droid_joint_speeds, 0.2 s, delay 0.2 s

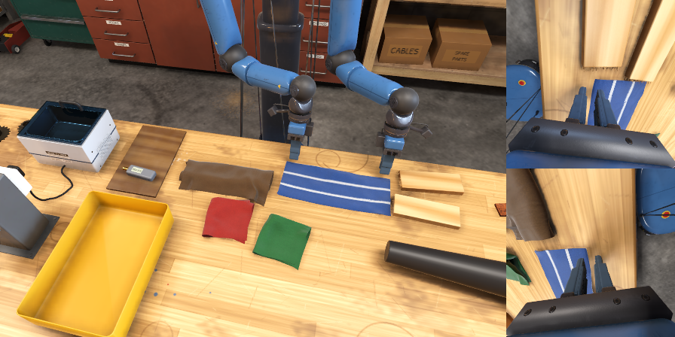R joints -52 11 95 -15 -96 -36, 409 108 912, 31 -3 -95, -95 9 -31, 18. L joints 32 -2 110 10 -94 -125, 435 389 913, 30 -2 -95, 95 -9 30, 18. Torso joints 760. Camera 1181 131 1799, -61 -13 -78, -16 99 -4

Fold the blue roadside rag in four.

[0.03, 0.03, 0.13, 0.06, -0.16, -0.05, 0.68, -0.04, 0.09, 0.09, -0.05, -0.23, 0.06, 0.68, 0.000]
